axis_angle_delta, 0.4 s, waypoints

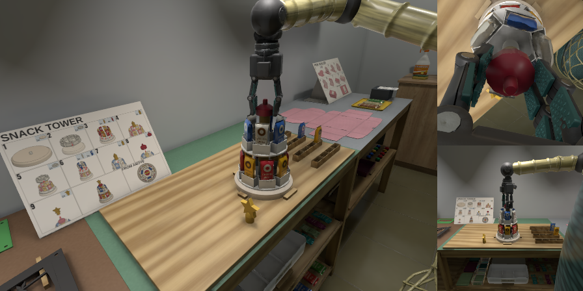R 710 -189 1053, 0 1 -100, -98 19 0, 51. Base. Camera 734 480 1246, 16 -89 -42, -99 -15 -5

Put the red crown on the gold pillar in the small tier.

position: 0.0 0.0 -0.1; rotation: -0.65 0.64 0.42 0.5; gripper: 6.2
base: 0.0 0.0 0.0
